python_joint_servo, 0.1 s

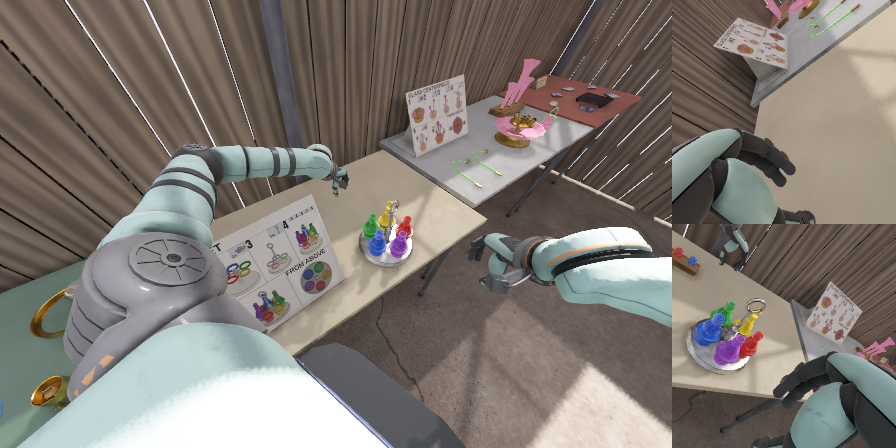R joints 88 53 -82 126 75 -75 93, 412 -37 283, 0 0 -100, 86 51 0, 38, tips 12 14 105, 20 65 106, 6 64 105. L joints 52 70 -66 81 67 -46 59, 569 411 145, 2 0 -100, -99 -13 -2, 34, tips 13 -16 104, 20 -63 105, 5 -62 106. Torso joints 329. Base. Head 37 47. Camera 81 49 675, 51 40 -76, 59 -80 -3
right.servo_j([1.535, 0.920, -1.426, 2.200, 1.312, -1.314, 1.621])
right.gripper.move(0.038)
right.move_thumb(0.012, 0.014, 0.105)
right.move_index(0.020, 0.065, 0.106)
right.move_middle(0.006, 0.064, 0.105)
left.servo_j([0.913, 1.214, -1.155, 1.417, 1.176, -0.804, 1.035])
left.gripper.move(0.034)
left.move_thumb(0.013, -0.016, 0.104)
left.move_index(0.020, -0.063, 0.105)
left.move_middle(0.005, -0.062, 0.106)
torso.move(0.329)
base.move(0.000, 0.000, 0.000)
head.move(0.637, 0.827)

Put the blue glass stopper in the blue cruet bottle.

right.move_thumb(0.013, 0.014, 0.105)
right.move_index(0.020, 0.065, 0.105)
left.servo_j([0.834, 1.249, -1.137, 1.388, 1.101, -0.790, 1.172])
left.move_thumb(0.013, -0.015, 0.104)
